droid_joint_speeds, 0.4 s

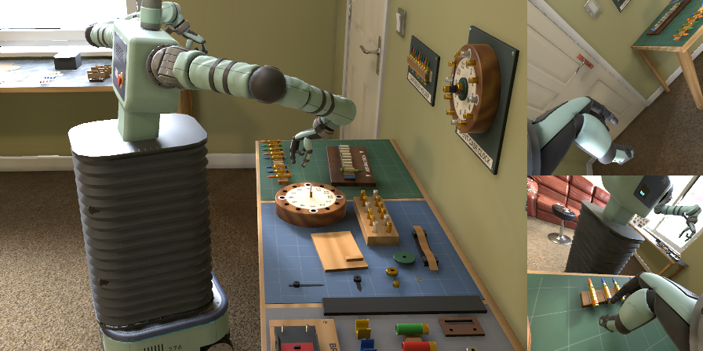R joints 70 81 -83 90 -79 99 53, 385 -356 62, -24 -11 -96, -42 91 0, 13, tips 12 21 105, 13 58 106, 6 36 63. L joints -41 70 60 134 116 -80 21, 301 420 203, 0 1 -100, -94 34 0, 26, tips 13 -12 104, 13 -66 105, 5 -36 62. Torso joints 224. Base. Camera -285 -1783 753, 33 84 -42, 93 -37 -1

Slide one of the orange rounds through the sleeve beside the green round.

[-0.53, 0.47, 0.25, 0.48, 0.71, -1.18, 1.16, 0.83, 0.000, 0.000, 0.000, 0.000, 0.000, 0.000, 0.000, 0.000, 0.000, 0.00, 0.00, 0.00, 0.00, 0.00, 0.00, 0.00, 0.67, 0.000, 0.000, 0.000, 0.000, 0.000, 0.000, 0.000, 0.000, 0.000, 0.000, 0.000, 0.000, 0.000]
